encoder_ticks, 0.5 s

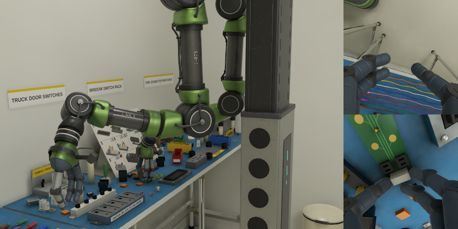R joints -10 -6 83 -18 -46 -130, 458 -147 13, -2 21 -98, -89 45 12, 16, tips 0 -21 145, 12 20 146, -12 6 146. L joints 48 -11 116 -32 -80 -127, 271 521 183, 0 0 -100, -22 98 0, 29, tips 0 24 145, 12 -23 146, -12 -23 146. Torso joints 777. Base. Camera -392 1211 545, 46 -88 -16, -89 -46 -1
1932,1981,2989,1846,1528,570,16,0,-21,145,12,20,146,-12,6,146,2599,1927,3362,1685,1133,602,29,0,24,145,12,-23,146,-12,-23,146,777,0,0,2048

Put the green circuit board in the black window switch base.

1935,1967,3045,1859,1489,550,0,0,12,127,12,-14,129,-12,-19,132,2599,1927,3362,1686,1133,602,29,0,24,145,12,-23,146,-12,-23,146,777,0,0,2048
